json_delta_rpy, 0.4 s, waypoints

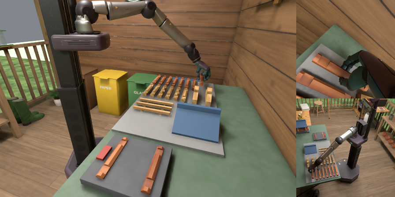R 786 34 80, 0 0 -100, 91 -42 0, 20, tips 15 29 124, 24 64 126, 6 64 125, -10 40 60, -21 40 55. Base. Camera 305 -966 438, 9 89 -45, 100 -9 2

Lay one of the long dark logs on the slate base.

{"arm": {"position": {"x": -50.7, "y": -68.3, "z": 71.4}, "rotation": {"roll": -0.2, "pitch": 0.0, "yaw": -12.0}, "grip": 0.06, "thumb": {"thumb_x": 2.1, "thumb_y": 22.2, "thumb_z": -7.5}, "index": {"index_x": -2.0, "index_y": -12.5, "index_z": -4.0}, "middle": {"middle_x": -0.2, "middle_y": -10.9, "middle_z": -4.5}, "ring": {"ring_x": 0.0, "ring_y": 0.6, "ring_z": -2.6}, "little": {"little_x": -0.1, "little_y": 1.0, "little_z": -2.4}}, "base": {"forward": 0.0, "left": 0.2, "turn_left": 0.0}}
